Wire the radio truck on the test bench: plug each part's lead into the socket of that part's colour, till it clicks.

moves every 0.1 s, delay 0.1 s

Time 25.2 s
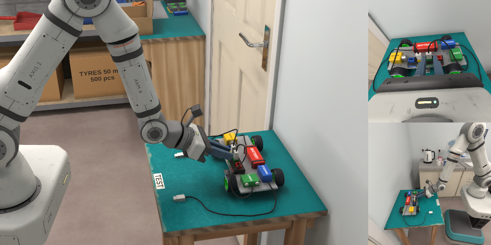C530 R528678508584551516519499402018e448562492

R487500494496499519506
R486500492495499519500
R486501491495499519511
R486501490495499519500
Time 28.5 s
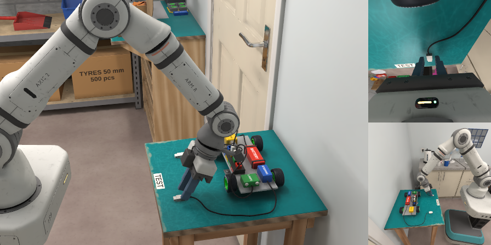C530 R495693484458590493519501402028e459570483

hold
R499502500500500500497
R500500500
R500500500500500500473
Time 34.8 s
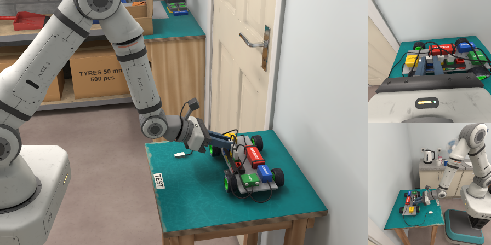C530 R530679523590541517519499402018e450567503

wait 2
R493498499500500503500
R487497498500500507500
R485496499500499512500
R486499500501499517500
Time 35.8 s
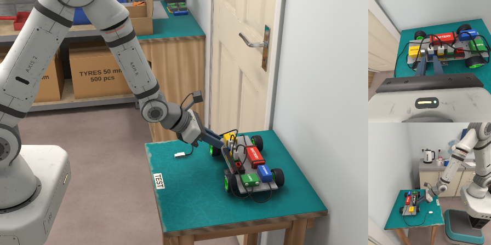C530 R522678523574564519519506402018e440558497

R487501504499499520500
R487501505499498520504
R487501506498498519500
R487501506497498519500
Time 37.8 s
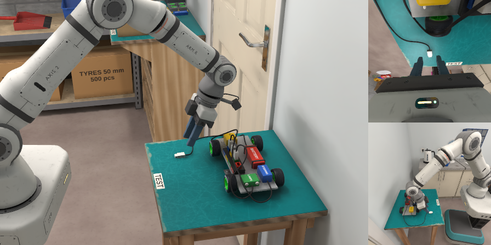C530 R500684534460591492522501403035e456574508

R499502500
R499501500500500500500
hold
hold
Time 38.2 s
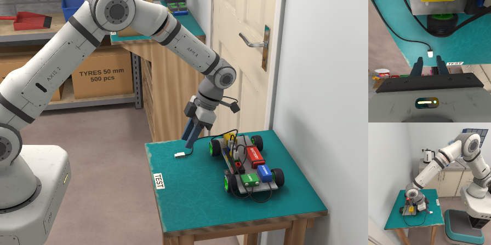C530 R499686534459591490523500403035e457576509

R498507498500500500496
R495515496499500500493
R493519496
R493518497
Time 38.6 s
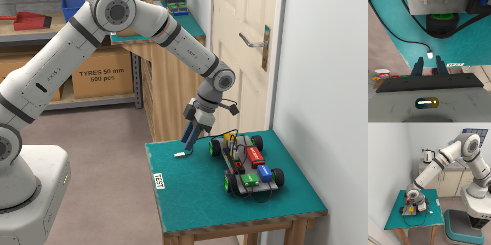C530 R498688533459591490523500403028e457576509

R494514498
R495510499
R497505500
R499501500500500500497
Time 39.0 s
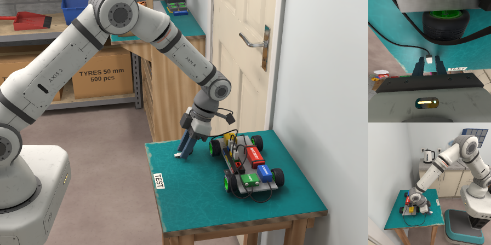C530 R495694533459590490523500403028e458578510

R500500500500500500497
R500500500500500500472
R500500500
hold
hold
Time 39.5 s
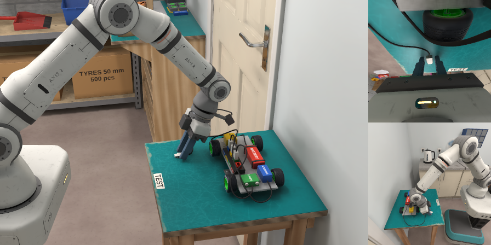C530 R495695533459590490523500403022e458578510

hold
hold
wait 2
R501491499502500495500
R502481498504500490500
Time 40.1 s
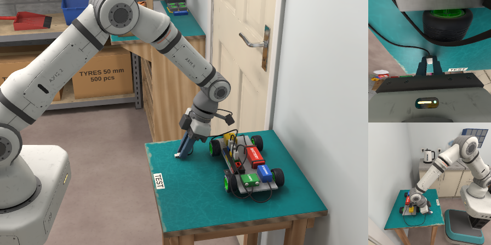C530 R495695533459590490523500403015e458578510

R504475495506500485500
R506476493507501483500
R509478491507501482500
R510478489507501482500
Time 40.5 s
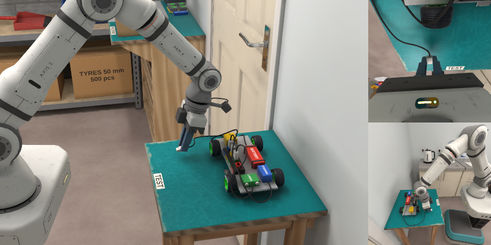C530 R497687531476597497523502403015e449567505

R512480487506501482500
R514482486506502482500
R516483484506503481500
R517484484505503481500
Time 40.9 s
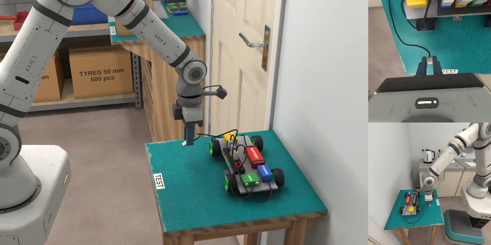C530 R501679526501600505522505403015e439557497

R519486482505503481500
R520488482505503482500
R521489481504503481500
R521489481503503481500
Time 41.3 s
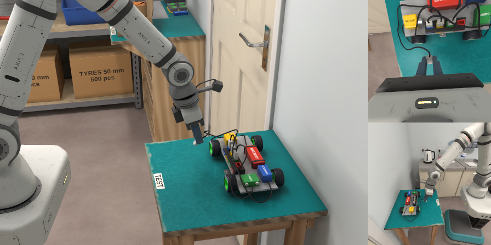C530 R509674519527596512519507402015e431552491

R521491482503503481500
R522492482503502481500
R522494482503502480500
R522496482502502480500
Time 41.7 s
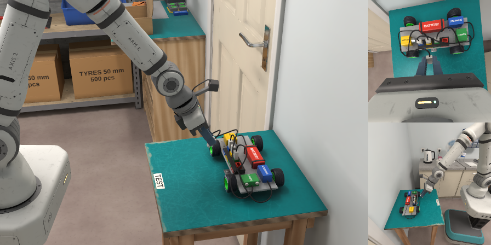C530 R517670512551585514518506402015e429550488

R521499483502502480500
R521500486501501480500
R519502489501501480500
R517503490501500480500
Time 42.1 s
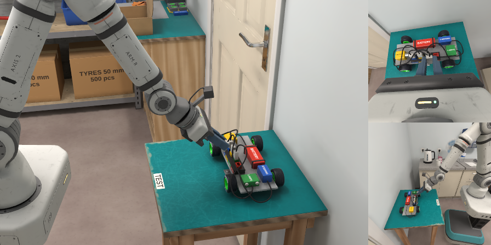C530 R526669505573567515517504402015e433552486

R514506493501499480500
R511508495501499482500
R509512498500500488500
R508514500
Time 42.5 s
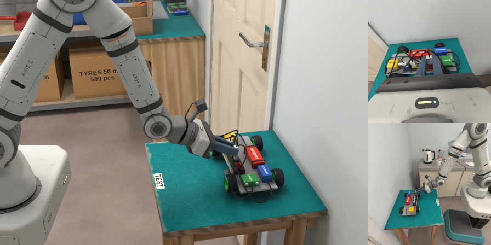C530 R531671502587546516518500402015e445559487

R505511500
R502505500
R500502500
hold
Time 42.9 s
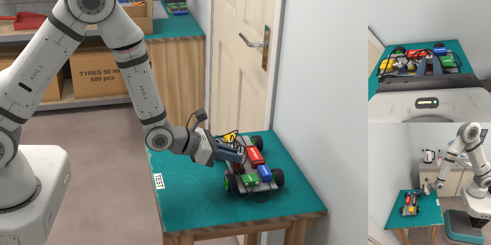C530 R534676502589542516518499402015e451564488

hold
hold
R499501501
R499503502501499500500
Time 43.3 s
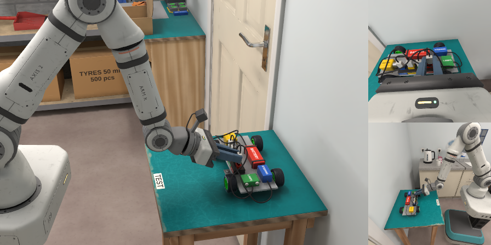C530 R534676502589542516518499402015e451564488

R499505502
R500506501
R500507500
R500508500
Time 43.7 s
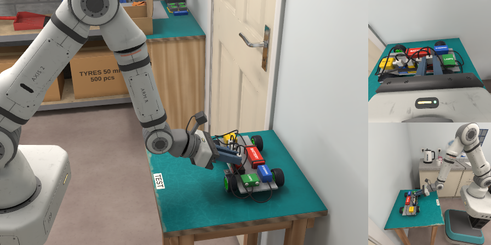C530 R533678503589542517519499402015e452565488

R500510500
R500512500
R500514501
R500515501
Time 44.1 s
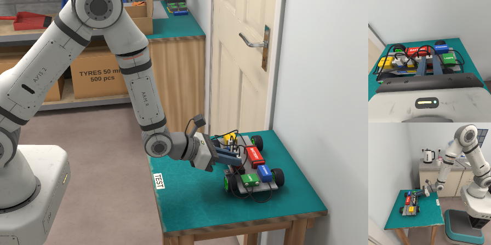C530 R533679503590540517519499402015e455567489

R500510500
R500507500
R500503500
R500499500
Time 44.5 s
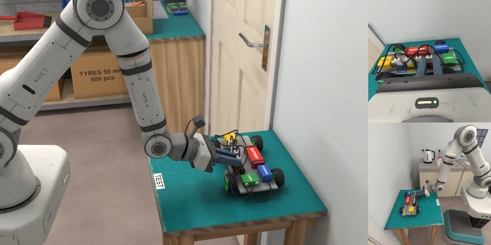C530 R533679503590539517519499402015e455567489

hold
hold
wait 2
R500499499500500500510
R500499499500500500503
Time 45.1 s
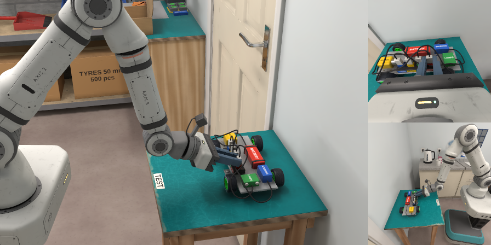C530 R533679503589542517519499402015e454566488

hold
hold
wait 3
R492497498
R484493497500500502500
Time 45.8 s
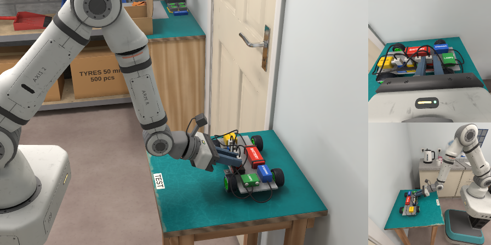C530 R533679502589542517519499402018e454566488

R476488495499500506500
R473485495498500511500
R472477494497500515500
R473468495497500516540
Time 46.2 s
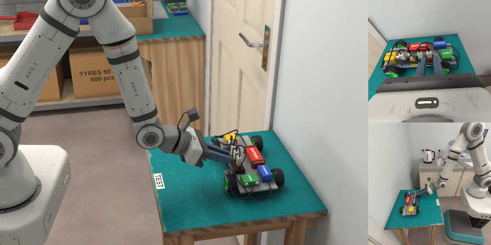C530 R525675501586549516519500402018e445559487

R478463495497500513540
R485464497498500509540
R492470499499500505540
R496477499499500503540
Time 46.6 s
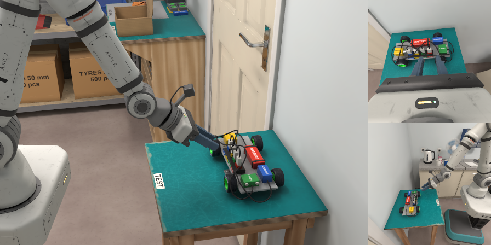C530 R516662499576564514519500402035e422547482

R498487500499500502540
R500495500500500501540
R500500500500500500540
R501501500500500500538
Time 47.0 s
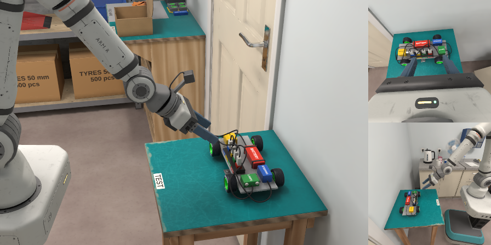C530 R515656499574566514519499402071e414545481

R500500500
hold
hold
hold
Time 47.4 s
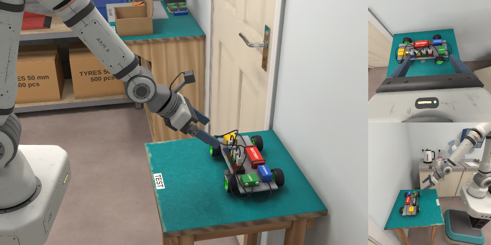C530 R515656499574566514519499402107e415545481

hold
hold
hold
hold
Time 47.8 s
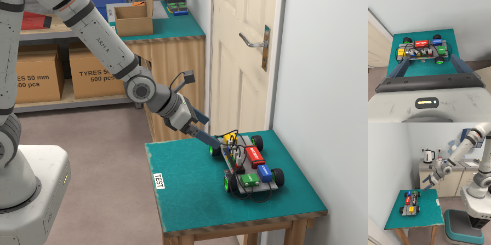C530 R515656499574566514519499402109e415545481

hold
hold
hold
hold
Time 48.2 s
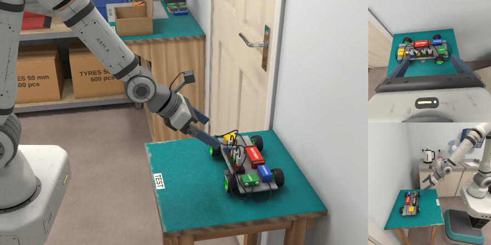C530 R515656499574566514519499402109e415545481

hold
hold
hold
hold
hold
R500500500
done
